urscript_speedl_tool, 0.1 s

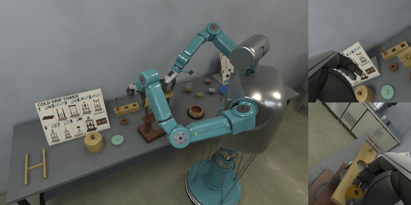R 107 775 1015, 0 100 0, -86 0 -51, 23, tips 14 27 124, 21 65 125, 4 64 125. L -75 657 777, 1 100 0, 70 0 -72, 74, tips 15 -2 124, 21 -91 126, 4 -91 125. Base. Camera 1104, 1 65 76, 100 -2 0

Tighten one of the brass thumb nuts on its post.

speedl(in_tool([0.000, 0.000, 0.000, 0.00, 0.00, 0.00]), a=5) # right
rq_move(233) # right
set_thumb([0.002, -0.027, 0.010]) # right
set_index([0.004, 0.014, 0.001]) # right
set_middle([-0.001, 0.011, 0.002]) # right
speedl(in_tool([0.000, 0.000, 0.000, 0.00, 0.00, 0.00]), a=5) # left
rq_move(57) # left
set_thumb([0.000, 0.000, 0.000]) # left
set_index([0.000, 0.000, 0.000]) # left
set_middle([0.000, 0.000, 0.000]) # left
set_base([0.000, 0.000, 0.00])
